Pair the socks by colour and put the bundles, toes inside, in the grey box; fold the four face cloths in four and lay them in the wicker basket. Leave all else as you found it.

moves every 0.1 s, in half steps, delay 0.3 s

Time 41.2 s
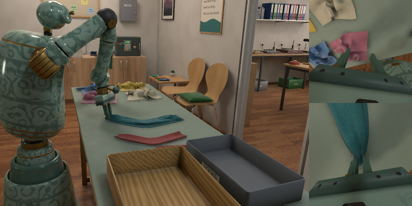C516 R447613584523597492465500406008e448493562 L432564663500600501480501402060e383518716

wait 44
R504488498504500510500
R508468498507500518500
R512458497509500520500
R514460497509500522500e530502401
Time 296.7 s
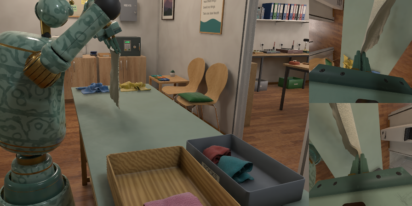C516 R459530585543589514585455528003e458483507 L439530645543589514415545472003e375519684

hold
hold
hold
hold
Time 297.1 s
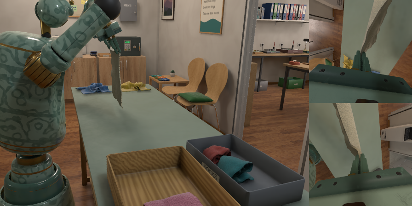C516 R459530585543589514585455528003e458483507 L439530645543589514415545472003e375519684

hold
hold
hold
R481506492 L480510493
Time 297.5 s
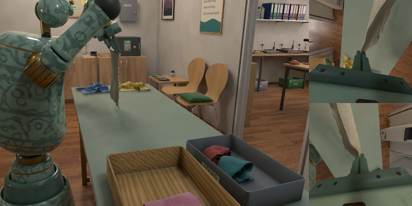C516 R459530585543589514585455528003e458483507 L439530645543589514415545472003e375519684

R463514486 L463524486
R462516488 L463526486
R470518491 L471526489
R483522493 L483528493
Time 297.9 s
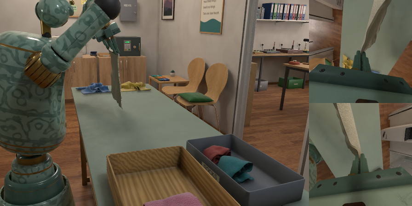C516 R455532583543589514585455528003e457482507 L435533643543589514416546472003e371520684

R492522497 L492528497
R503524500499500502500 L502528501500500503500
R512524504498500503500 L511528505499500504500
R523526506 L523526506
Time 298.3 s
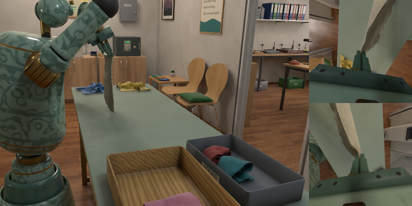C516 R451537582543589514585455528003e456482508 L431539642543589514415545472003e368523685

R530528509500500503500 L529526511500500503500
R532528510499500504500 L531526512499500504500
R532526510 L532526510
R529524511499500502500 L530524509499500502500
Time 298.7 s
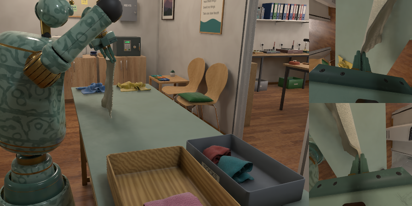C516 R455543583540590513586457529003e461486509 L436545644540591513414542472003e370526686

R528524509499500504500 L528524509498500503500
R528524509499500504500 L528524509499500504500
R529524508499500504500 L528524509499500504500
R529524508498500503500 L528522509
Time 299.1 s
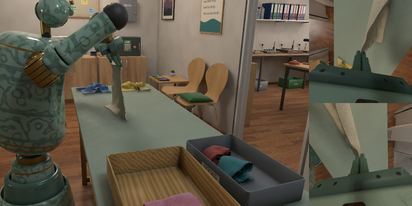C516 R462549586537592512587461529003e465493510 L442551646537592512413539471003e374529686

R528522509498500503500 L528522509499500504500
R528522509499500504500 L528524509
R530522509499500504500 L528524509499500504500
R529522508499500504500 L528522509498500503500
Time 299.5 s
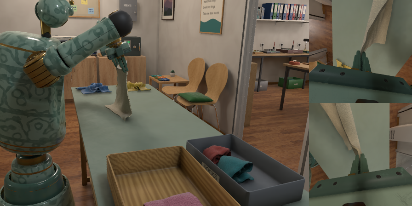C516 R468554588534593511588464530003e468498512 L449557648534593511411536471003e379532685

R528522509499500504500 L528522509498500503500
R528522509499500504500 L528522509499500504500
R528522509498500503500 L528522509499498504500
R529522511498502503500 L529522508499500504500
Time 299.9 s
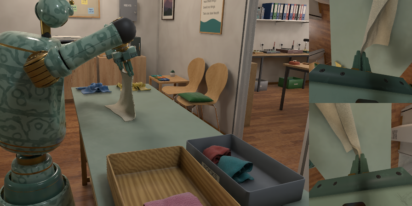C516 R475559590531595510590468530003e471504513 L455562650531595510410533471003e383535684

R529522511 L528522509
R529524508500500503500 L528522509499500502500
R529522508 L528522509
R530522509500500503500 L530520509500500503500
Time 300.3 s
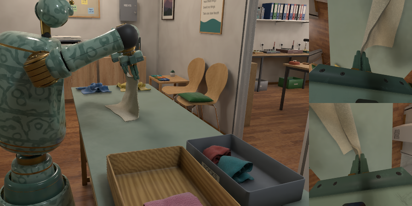C516 R482565592528596508591470530003e473510515 L462567652528596509409529470003e388538683

R528522509499500504500 L529520511499500504500
R528520509498500503500 L528522509
R530520509499500502500 L528522509499500502500
R530520509499500502500 L528522509499500504500
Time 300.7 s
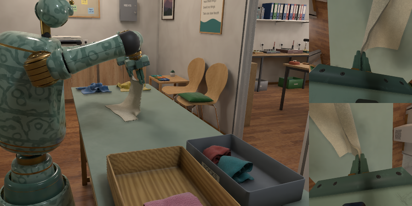C516 R488570594526596508591473530003e474515517 L469572654525596508408527470003e393541681

R528520509500500503500 L528518509
R515512506 L517510504
R504502501500500500500 L504502501
hold
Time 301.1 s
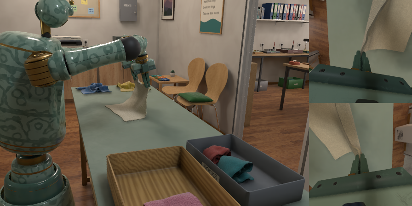C516 R495575597523597508592475530003e475521520 L475577657523597508408524470003e398543679

hold
R498500499
R498500499499500502500
hold
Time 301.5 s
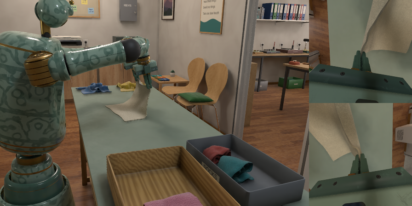C516 R496575597524597508592475531003e475521520 L476578657524597508408525470003e398544679

L498498499499500502500
hold
hold
hold
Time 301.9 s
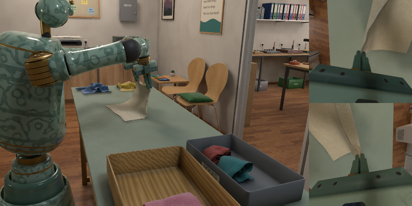C516 R495575597523597507592476531003e475521520 L476578657523597508408524470003e398544679

R489498492500498500500 L484500491500496500500
R479500485500494500500 L471502485501494498500
R474500482500494500500 L465500483501494498500
R473502483500494500500 L467502482500494500500
R476506486500494500500 L468506483499494502500
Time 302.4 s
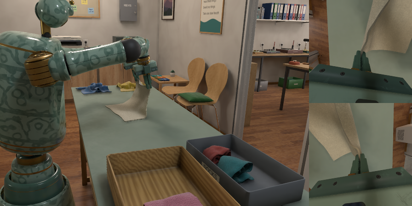C516 R494576596523597508592475532003e475521518 L474578656523597508408525468003e396544680

R476508486500492500500 L468506483499492502500
R477506484500492500500 L468506483500492500500
R475506483500494500500 L468506483500494500500
R476508486500496500500 L470508484500496500500
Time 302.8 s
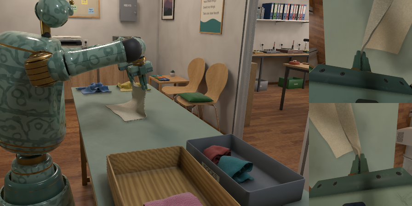C516 R489577593524597510590475536003e477520514 L467579652524597509410525464003e392543681

R478510487500496500500 L470510484500496500500
R476514486500494500500 L470514484500494500500
R477516484 L470514484
R477518484498496499500 L470516484500496500500
